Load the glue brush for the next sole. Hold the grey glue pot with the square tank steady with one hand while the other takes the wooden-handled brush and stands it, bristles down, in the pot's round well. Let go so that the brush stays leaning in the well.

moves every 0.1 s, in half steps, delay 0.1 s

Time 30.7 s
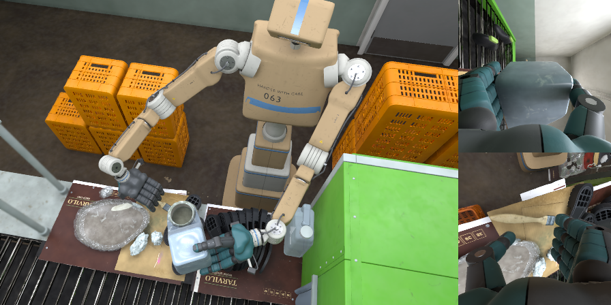C560 R414848393538591486585459467082t500444680i543552683m514552683r486552683l457552683e434775473 L482783317404500471499400501136t500582682i543420684m514420684r486420684l457420684e588776410

R501504504
R499504504500500500500
R501504504
R501504502
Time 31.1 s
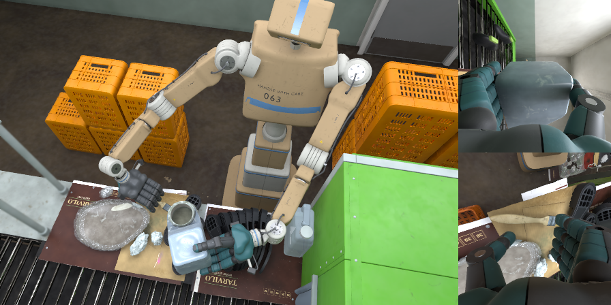C560 R413850393538591486585459467082t500444680i543552683m514552683r486552683l457552683e435775471 L482783317404500471499400501136t500582682i543420684m514420684r486420684l457420684e588776410

R501506502
R501506504
R504506505
R503504503
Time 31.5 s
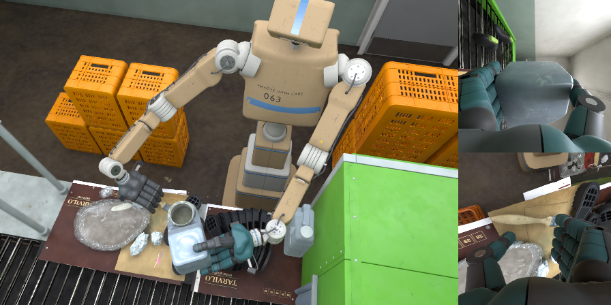C560 R413853392538591486585459467082t500444680i543552683m514552683r486552683l457552683e436775469 L482783317404500471499400501136t500582682i543420684m514420684r486420684l457420684e588776410

R503504503
R504504505
R504504505
R503506503
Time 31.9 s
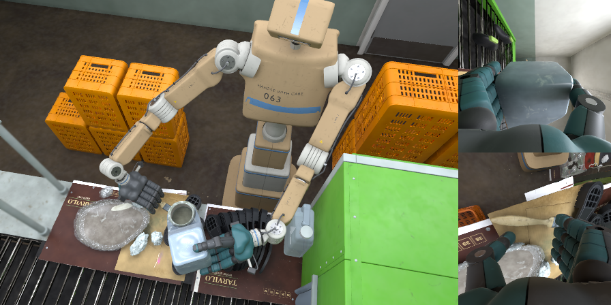C560 R413855393538591486585459467082t500444680i543552683m514552683r486552683l457552683e437776468 L482783317404500471499400501136t500582682i543420684m514420684r486420684l457420684e588776410

R506494504 L506494506500500500500
R506492504t500499500
hold
hold
